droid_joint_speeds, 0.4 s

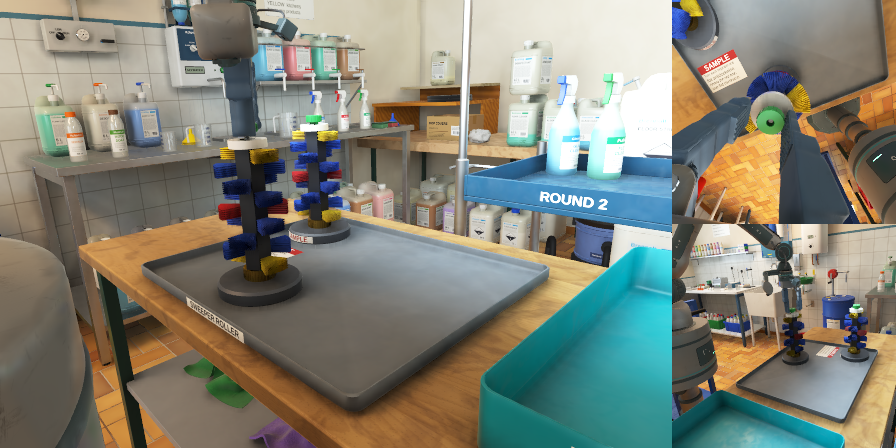R joints -10 29 104 0 47 -107, 561 94 263, 1 1 -100, -89 -46 -1, 42. Torso joints 275. Camera 15 -298 303, 87 41 -28, 41 -91 -4

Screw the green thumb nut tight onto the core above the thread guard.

[0.00, 0.00, 0.00, 0.00, 0.01, 0.01, 0.70, 0.000]
